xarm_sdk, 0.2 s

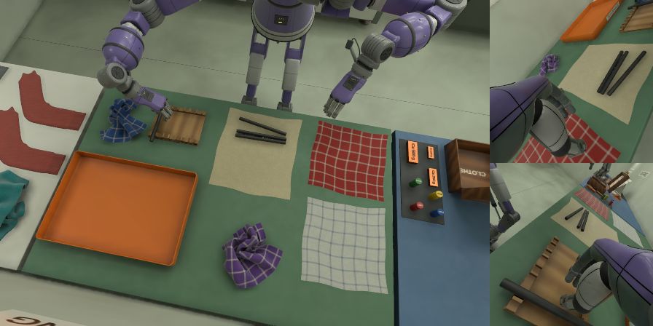R 484 -383 72, 0 0 -100, 3 100 0, 20, tips 15 29 124, 21 64 126, 4 65 126, -13 65 122. L 392 234 163, 0 1 -100, -86 50 0, 45, tips 15 -17 124, 21 -77 126, 4 -77 125, -12 -78 122. Base. Camera 992 16 971, -37 -5 -93, -18 98 2
right.set_servo_cartesian([483.9, -383.2, 71.6, 179.8, 0.2, 178.3])
right.set_gripper_position(181)
right.move_thumb(15.3, 29.1, 124.4)
right.move_index(20.6, 64.3, 125.5)
right.move_middle(4.1, 64.8, 125.7)
right.move_ring(-12.8, 64.6, 121.7)
left.set_servo_cartesian([392.2, 233.7, 163.1, 179.9, 0.3, -120.1])
left.set_gripper_position(397)
left.move_thumb(15.4, -16.9, 124.5)
left.move_index(20.9, -76.7, 125.6)
left.move_middle(4.1, -76.9, 125.3)
left.move_ring(-12.4, -77.7, 121.7)
base.move(0.0, 0.0, 0.0)

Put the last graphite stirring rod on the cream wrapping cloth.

right.set_servo_cartesian([485.7, -393.6, 68.0, 180.2, -0.2, 181.3])
right.set_gripper_position(183)
right.move_thumb(15.4, 29.1, 124.4)
right.move_middle(4.1, 65.4, 125.7)
right.move_ring(-12.8, 64.7, 121.7)
left.set_servo_cartesian([392.2, 233.5, 163.3, 179.9, 0.3, -120.1])
left.set_gripper_position(395)
left.move_thumb(15.3, -17.0, 124.5)
left.move_index(20.9, -76.0, 125.6)
left.move_middle(4.1, -76.2, 125.3)
left.move_ring(-12.4, -77.5, 121.7)
base.move(0.0, 0.1, 0.0)
